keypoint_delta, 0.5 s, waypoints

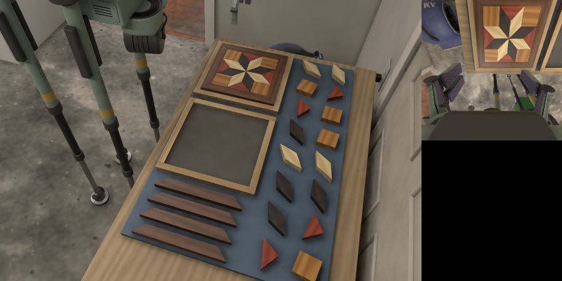R 90 659 1030, 0 100 0, -31 0 -95, 111. Base. Camera 878, 0 79 61, 100 0 0

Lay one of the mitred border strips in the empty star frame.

R474500383480500442519500559 B500500500
